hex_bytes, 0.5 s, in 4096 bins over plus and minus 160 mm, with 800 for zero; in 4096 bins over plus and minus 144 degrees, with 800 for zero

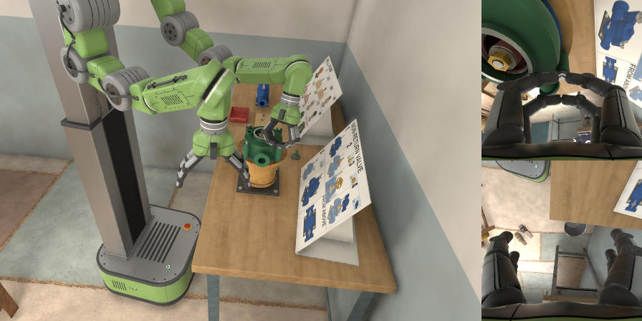R -40 529 586, 0 100 -1, 100 0 5, 126, tips 18 -82 142, 18 82 142, -18 82 142, -18 -82 142. L 151 621 859, -16 95 -27, 85 0 -52, 8, tips 19 12 130, 18 -12 130, -18 -7 128, -18 7 128. Base. Camera 836, 3 62 78, 100 -5 0

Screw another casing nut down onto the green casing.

7FE80480280080080000080080080080080080080080080080080080087F7407DA910802B4EFFF80080080080080E7F48007FE7F38007F07F3800800800
